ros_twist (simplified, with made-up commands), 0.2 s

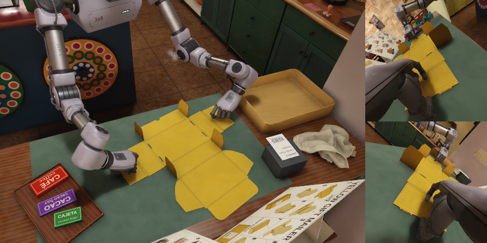R 530 -251 1, 1 8 -100, 11 99 8, 25, tips 15 18 109, 23 73 110, 5 44 74, -11 40 66, -27 38 60. L 540 238 0, 1 -7 -100, -7 99 -7, 26, tips 15 -17 109, 23 -73 110, 5 -44 74, -11 -40 66, -27 -38 60. Base. Camera 1093 -499 888, -51 47 -72, 63 77 5

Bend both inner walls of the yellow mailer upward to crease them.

right_twist: {linear: {x: -0.001, y: 0.007, z: 0.058}, angular: {x: 0.03, y: 0.00, z: 0.00}}
right_gripper: {position: 0.012}
right_thumb: {thumb_x: 0.002, thumb_y: 0.006, thumb_z: -0.003}
right_index: {index_x: 0.000, index_y: 0.000, index_z: 0.000}
right_middle: {middle_x: 0.000, middle_y: 0.000, middle_z: 0.000}
right_ring: {ring_x: 0.000, ring_y: 0.000, ring_z: 0.000}
right_little: {little_x: 0.000, little_y: 0.000, little_z: 0.000}
left_twist: {linear: {x: 0.002, y: -0.020, z: 0.060}, angular: {x: -0.02, y: -0.01, z: 0.00}}
left_gripper: {position: 0.011}
left_thumb: {thumb_x: 0.001, thumb_y: -0.005, thumb_z: 0.000}
left_index: {index_x: 0.000, index_y: 0.000, index_z: 0.000}
left_middle: {middle_x: 0.000, middle_y: 0.000, middle_z: 0.000}
left_ring: {ring_x: 0.000, ring_y: 0.000, ring_z: 0.000}
left_little: {little_x: 0.000, little_y: 0.000, little_z: 0.000}
cmd_vel: {linear: {x: 0.000, y: 0.000}, angular: {z: 0.00}}
